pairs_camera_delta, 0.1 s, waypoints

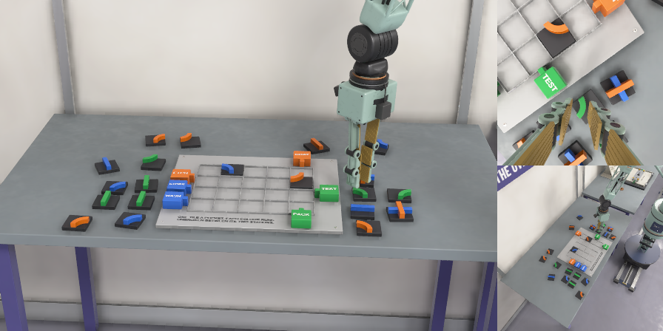R 270 22 1859, -2 89 46, 74 -30 60, 31. Base. Camera 926, 0 -89 -45

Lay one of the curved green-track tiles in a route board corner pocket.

position x=+6 y=+4 z=+0 rotation rx=-0.5 ry=+0.5 rz=-0.9 | base forward=+0 left=+0 turn_left=+0.0
